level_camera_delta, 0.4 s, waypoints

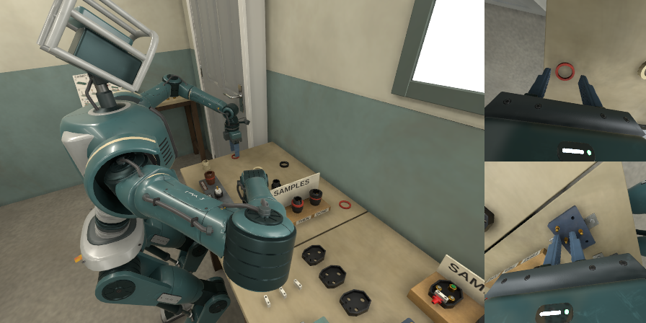R 3 568 480, 0 100 0, -100 0 -9, 18. L -80 565 1012, 0 100 0, 38 0 -92, 54. Base. Camera 598, -4 53 85, 100 8 0

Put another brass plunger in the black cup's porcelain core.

R500500500500500500482 L500500501500500500500 B500500500
